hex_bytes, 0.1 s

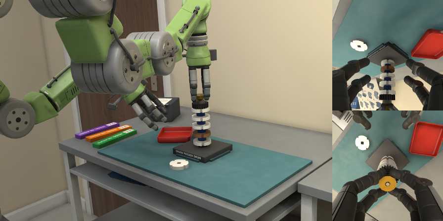R 79 285 1171, 0 100 0, 0 0 100, 5, tips 19 -10 145, 18 12 146, -18 7 145, -18 -8 145. L -46 345 1172, 62 79 -1, 2 0 100, 65, tips 18 41 146, 18 -41 146, -18 -41 146, -18 41 146. Base. Camera 1353, -2 27 96, 100 7 0

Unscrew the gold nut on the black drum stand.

800800800801801559FFF8008008008008008008008008008008008008008008008008008007A2800800800800800800800800800800800800800800800
